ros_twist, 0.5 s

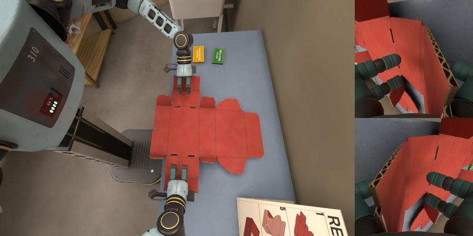R 430 -168 45, 0 67 -74, 0 74 67, 31, tips 19 -24 110, 19 24 109, -19 24 109, -19 -24 109. L 430 175 47, 1 -67 -74, 0 74 -67, 32, tips 18 24 109, 19 -24 109, -19 -24 109, -19 25 109. Base. Camera 495 -213 682, -13 38 -91, 99 6 -12

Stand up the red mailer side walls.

right_twist: {linear: {x: -0.001, y: 0.111, z: 0.077}, angular: {x: 0.04, y: 0.00, z: 0.01}}
right_gripper: {position: 0.031}
right_thumb: {thumb_x: 0.000, thumb_y: 0.000, thumb_z: 0.000}
right_index: {index_x: 0.000, index_y: 0.000, index_z: 0.000}
right_middle: {middle_x: 0.000, middle_y: 0.000, middle_z: 0.000}
right_ring: {ring_x: 0.000, ring_y: 0.000, ring_z: 0.000}
left_twist: {linear: {x: 0.000, y: -0.112, z: 0.077}, angular: {x: -0.04, y: 0.00, z: 0.00}}
left_gripper: {position: 0.032}
left_thumb: {thumb_x: 0.000, thumb_y: 0.000, thumb_z: 0.000}
left_index: {index_x: 0.000, index_y: 0.000, index_z: 0.000}
left_middle: {middle_x: 0.000, middle_y: 0.000, middle_z: 0.000}
left_ring: {ring_x: 0.000, ring_y: -0.003, ring_z: -0.001}
cmd_vel: {linear: {x: 0.000, y: 0.000}, angular: {z: 0.000}}
